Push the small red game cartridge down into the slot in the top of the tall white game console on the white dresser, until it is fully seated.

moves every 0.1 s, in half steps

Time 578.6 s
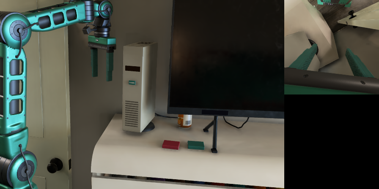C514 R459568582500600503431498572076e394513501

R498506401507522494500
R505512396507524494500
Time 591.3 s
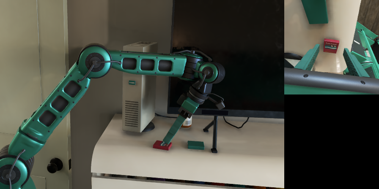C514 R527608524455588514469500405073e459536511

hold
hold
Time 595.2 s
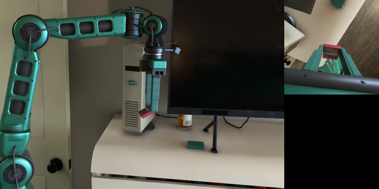C514 R510578521501600497530496405050e408514505

R482436516508472477500
R482436518508472479500
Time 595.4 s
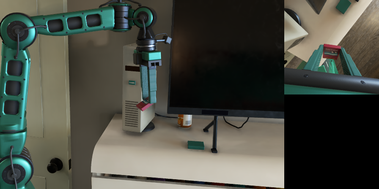C514 R508571522510599499540495408050e400513501

R482440518511474482500
R482440518513474482500
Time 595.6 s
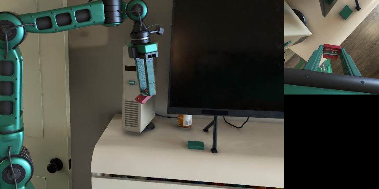C514 R506565525517598504549495413050e394513497

R481438520515474481500
R479436523517472480500
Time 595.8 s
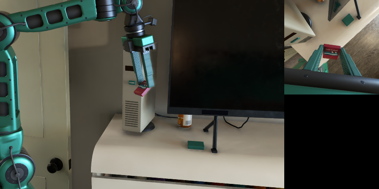C514 R504558527523597511557496418050e389513492

R479438523520472482500
R481442520522472483500
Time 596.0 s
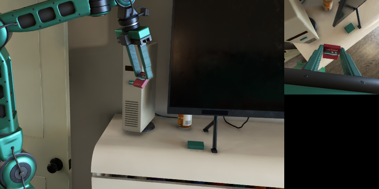C514 R503551530528594521565497424050e387514485

R481442520522472483500e514510432
R481442522523472485500e523514427
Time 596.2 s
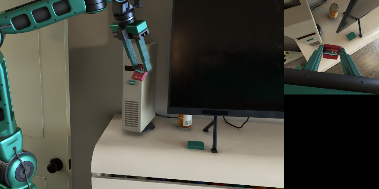C514 R501545532531590532573499432050e386515476

R482444524523472487500e535516427
R481448522523472487500e544520429
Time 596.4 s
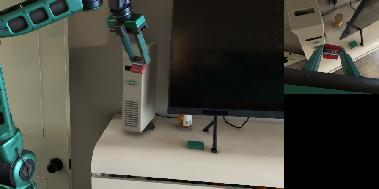C514 R499539535532585543580500440050e387518466

R479448521524474489500e552524429
R477446521524474491500
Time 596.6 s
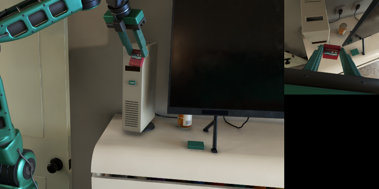C514 R497533538530579553586502448050e391521456

R477446521524472491500
R475448520524474491500
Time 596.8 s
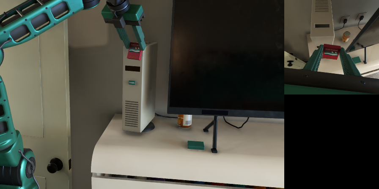C514 R495527540527573563591503458050e395525449

R473452516525476493500
R476462511519482494500
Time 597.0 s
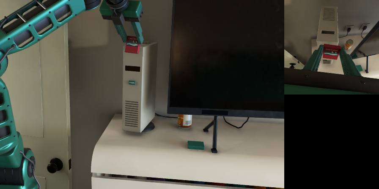C514 R492522542523566571594504466050e400528442

R483472507513486496500
R489484505
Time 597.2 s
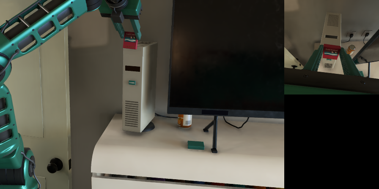C514 R490519543520562576596504472050e403531439

R496494499
R495498497502500499500
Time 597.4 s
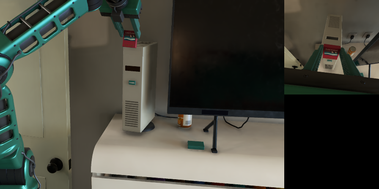C514 R490518544519562576596504473050e404531439

R497498497
hold
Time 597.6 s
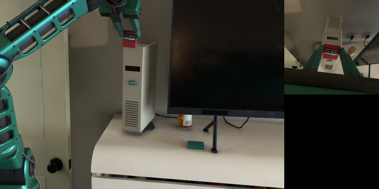C514 R490518544519561577596504473050e404531438

R501494504
R503488516
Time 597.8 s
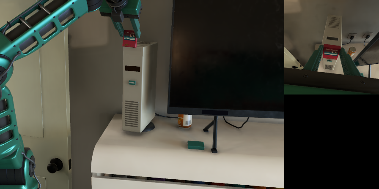C514 R490518544519561577596504473050e404531439

R508482535
R513476552500502500500
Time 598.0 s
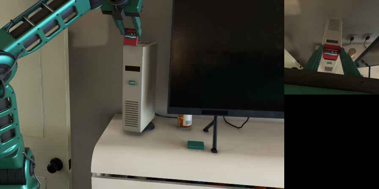C514 R491516548519561577596504473050e406530441

R517482566
R518492568
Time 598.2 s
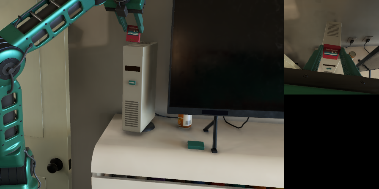C514 R493514555519562576596504472050e410527447

R514500556
R510502541
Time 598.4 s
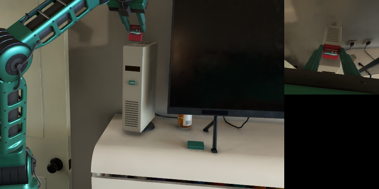C514 R495514562519562576596504472050e412525451

R504502522
hold
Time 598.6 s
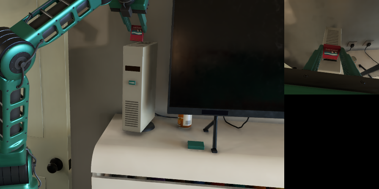C514 R496514565520561576596504472050e413525453

R498498499
hold
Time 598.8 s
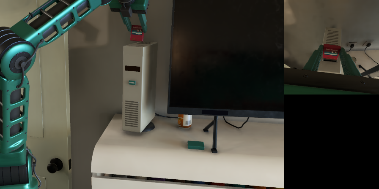C514 R496514566520561577596504472050e413525453

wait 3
R496500495
hold
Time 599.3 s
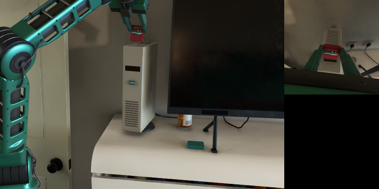C514 R496514566520561576596504472050e413525453

hold
R497500497
hold
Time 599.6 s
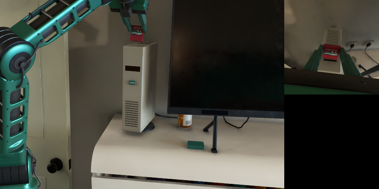C514 R496515565520561577596504472050e413525452

R497500497
R497504497502502499500
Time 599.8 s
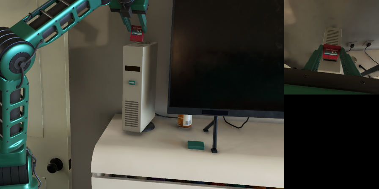C514 R496515565520561577596504472050e413525452

R496506495
R498506492
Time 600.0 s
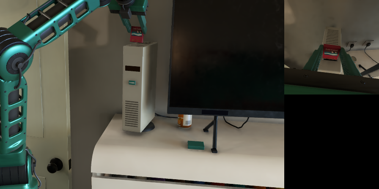C514 R496516565521561577596504471050e412525451

R498508494
R496508495
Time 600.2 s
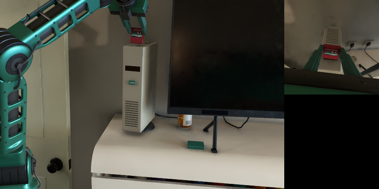C514 R496517565521561577596504471050e412526451

R497506497
R498504499
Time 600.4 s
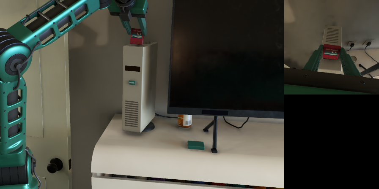C514 R496518565521561577596504471050e411526450

R498504499
R498504499
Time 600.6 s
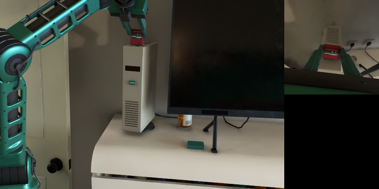C514 R496518565521561577596504471050e411526450

R498504499
R498504499
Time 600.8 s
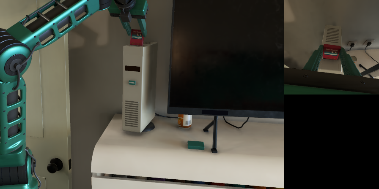C514 R496518565521560577596504471050e411526450

R497498497
R498498499
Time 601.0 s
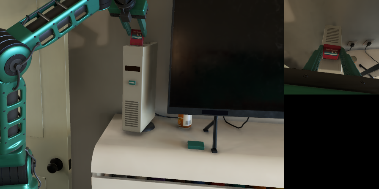C514 R496518565521561577596504471050e411526450

hold
hold
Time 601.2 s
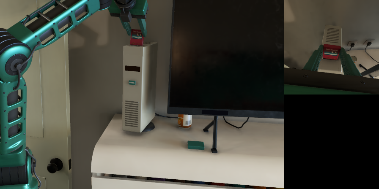C514 R496518565521561577596504471050e411526450

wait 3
R503500497
R507500496
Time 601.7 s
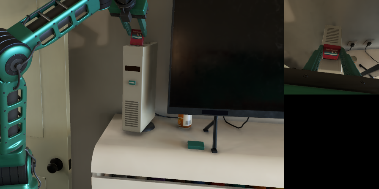C514 R496518565521561577596504471050e412526450

R506500498
R502500501501500498500
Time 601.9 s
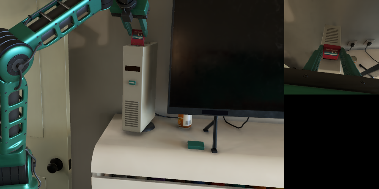C514 R497518565520561577596505472050e413526451

R502502501505500494500
R499504498508500493500
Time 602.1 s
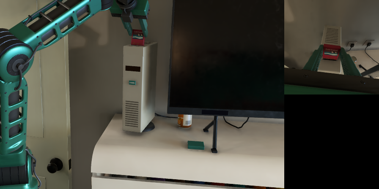C514 R497518566521560577596504472050e412526450

R499506496510500493500
R498506494510500493500
